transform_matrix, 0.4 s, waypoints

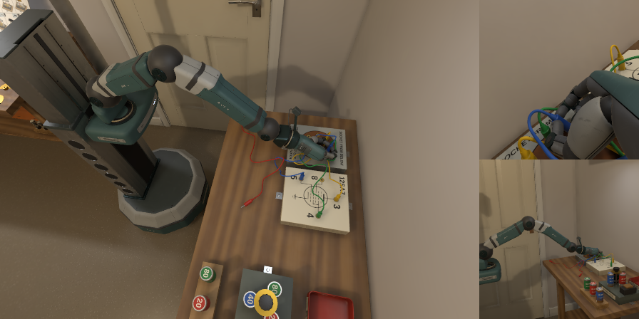R 875 -57 858, 75 50 -44, 55 -84 -1, 0, tips 17 36 105, 19 55 108, 7 45 63. Base. Camera 675 -560 1556, -13 50 -85, 98 17 -5
matrix: 0.370 0.550 0.749 0.875 0.238 -0.835 0.496 -0.057 0.898 -0.005 -0.439 0.858; gripper: 0.000; thumb: 0.017 0.036 0.105; index: 0.019 0.055 0.108; middle: 0.007 0.045 0.063
base: 0.000 0.000 0.000

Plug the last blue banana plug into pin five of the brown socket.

matrix: 0.390 0.549 0.739 0.869 0.256 -0.836 0.485 -0.062 0.885 0.000 -0.466 0.855; thumb: 0.020 0.054 0.094; index: 0.023 0.035 0.094
